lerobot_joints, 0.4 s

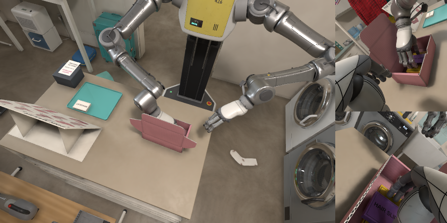R joints 60 37 -70 91 86 -47 -31, 642 -16 33, 5 3 -100, 4 100 3, 63, tips 12 8 134, 25 87 136, 7 87 136, -11 87 132. L joints 53 75 -70 127 52 -34 31, 581 203 152, 9 -11 -99, -67 73 -14, 104, tips 9 10 133, 25 -112 135, 6 -113 135, -11 -113 132. Torso joints 765. Base. Camera 1080 91 896, -53 -14 -84, -32 94 5
{"right_j1.pos": 60.4, "right_j2.pos": 37.0, "right_j3.pos": -70.2, "right_j4.pos": 91.3, "right_j5.pos": 85.7, "right_j6.pos": -46.8, "right_j7.pos": -31.4, "right_grip.pos": 61, "right_thumb_x.pos": 11.5, "right_thumb_y.pos": 7.7, "right_thumb_z.pos": 134.3, "right_index_x.pos": 25.2, "right_index_y.pos": 86.8, "right_index_z.pos": 135.8, "right_middle_x.pos": 6.9, "right_middle_y.pos": 87.2, "right_middle_z.pos": 135.6, "right_ring_x.pos": -11.4, "right_ring_y.pos": 86.9, "right_ring_z.pos": 131.6, "left_j1.pos": 52.7, "left_j2.pos": 74.7, "left_j3.pos": -70.2, "left_j4.pos": 127.0, "left_j5.pos": 52.1, "left_j6.pos": -34.2, "left_j7.pos": 31.4, "left_grip.pos": 100, "left_thumb_x.pos": 8.7, "left_thumb_y.pos": 10.4, "left_thumb_z.pos": 132.9, "left_index_x.pos": 25.1, "left_index_y.pos": -112.1, "left_index_z.pos": 135.0, "left_middle_x.pos": 6.5, "left_middle_y.pos": -112.6, "left_middle_z.pos": 135.2, "left_ring_x.pos": -10.9, "left_ring_y.pos": -113.0, "left_ring_z.pos": 131.7, "t1.pos": 764.7, "forward.pos": 0.0, "left.pos": 0.0, "turn_left.pos": 0.0}

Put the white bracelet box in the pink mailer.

{"right_j1.pos": 61.0, "right_j2.pos": 37.7, "right_j3.pos": -69.8, "right_j4.pos": 92.5, "right_j5.pos": 85.8, "right_j6.pos": -47.5, "right_j7.pos": -30.5, "right_grip.pos": 58, "right_thumb_x.pos": 12.8, "right_thumb_y.pos": 12.7, "right_thumb_z.pos": 134.4, "right_index_x.pos": 25.2, "right_index_y.pos": 88.2, "right_index_z.pos": 135.8, "right_middle_x.pos": 6.8, "right_middle_y.pos": 88.8, "right_middle_z.pos": 135.5, "right_ring_x.pos": -11.4, "right_ring_y.pos": 88.6, "right_ring_z.pos": 131.5, "left_j1.pos": 52.7, "left_j2.pos": 74.7, "left_j3.pos": -70.2, "left_j4.pos": 127.0, "left_j5.pos": 52.1, "left_j6.pos": -34.2, "left_j7.pos": 31.4, "left_grip.pos": 100, "left_thumb_x.pos": 8.8, "left_thumb_y.pos": 9.9, "left_thumb_z.pos": 133.1, "left_index_x.pos": 25.0, "left_index_y.pos": -111.9, "left_index_z.pos": 134.7, "left_middle_x.pos": 6.4, "left_middle_y.pos": -112.3, "left_middle_z.pos": 135.3, "left_ring_x.pos": -11.3, "left_ring_y.pos": -112.2, "left_ring_z.pos": 131.7, "t1.pos": 764.7, "forward.pos": 0.0, "left.pos": -0.2, "turn_left.pos": 0.0}
